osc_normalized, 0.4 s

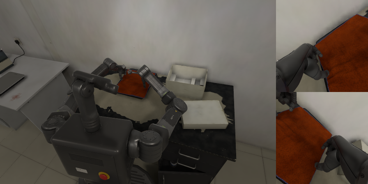R 664 -78 75, 1 4 -100, 100 1 1, 34, tips 15 13 124, 15 80 125, 6 44 74, -10 40 66, -21 39 59. L 746 128 62, 1 -5 -100, -99 16 -2, 33, tips 15 -14 125, 15 -80 125, 6 -44 74, -10 -40 66, -21 -39 60. Base. Camera -209 -303 870, 68 23 -70, 22 -97 -10

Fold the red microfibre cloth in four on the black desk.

[0.215, -0.011, -0.080, 0.006, -0.003, -0.167, 0.29, 0.000, 0.000, 0.000, 0.000, 0.000, 0.000, 0.000, 0.000, 0.000, 0.000, 0.000, 0.000, 0.000, 0.000, 0.000, -0.045, -0.006, -0.005, 0.000, 0.001, 0.014, 0.29, 0.000, 0.000, 0.000, 0.000, 0.000, 0.000, 0.000, 0.000, 0.000, 0.000, 0.000, 0.000, 0.000, 0.000, 0.000, 0.000, 0.000, 0.000]
